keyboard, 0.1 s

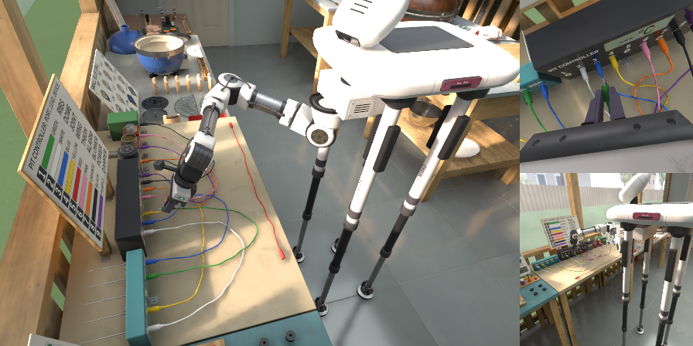R -244 779 691, -49 87 -6, -13 0 99, 11. Base. Camera 882, 4 67 74, 100 -5 0

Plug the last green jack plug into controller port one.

> a5 f6 s12 q2 x11
